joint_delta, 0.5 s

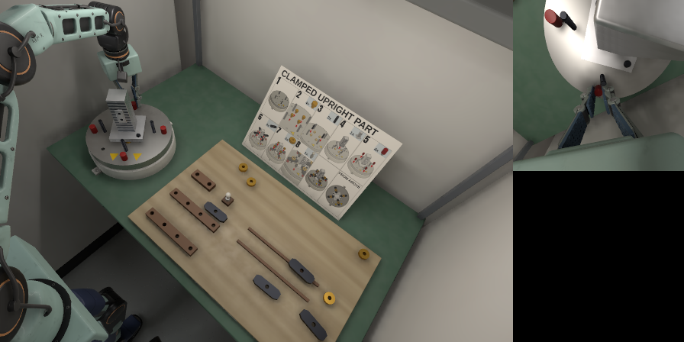R joints -48 61 -21 57 20 65 134, 541 412 104, 0 0 -100, -97 26 0, 17. Torso joints 441. Base. Camera 203 -291 821, 48 27 -83, 64 -76 12

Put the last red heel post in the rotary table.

R501501500500500498500524
